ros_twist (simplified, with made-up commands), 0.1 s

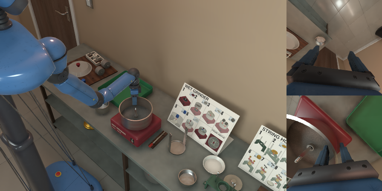R 567 -268 947, -6 -5 -100, 73 68 -8, 36. L 333 665 1136, 14 24 -96, -50 85 14, 94. Base. Camera -480 -1097 2278, 59 42 -69, 59 -81 0

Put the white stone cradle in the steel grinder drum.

right_twist: {linear: {x: -0.005, y: 0.004, z: 0.213}, angular: {x: 0.11, y: -0.10, z: -0.04}}
right_gripper: {position: 0.036}
left_twist: {linear: {x: 0.000, y: 0.000, z: 0.000}, angular: {x: 0.00, y: 0.00, z: 0.00}}
left_gripper: {position: 0.094}
cmd_vel: {linear: {x: 0.000, y: 0.000}, angular: {z: 0.00}}
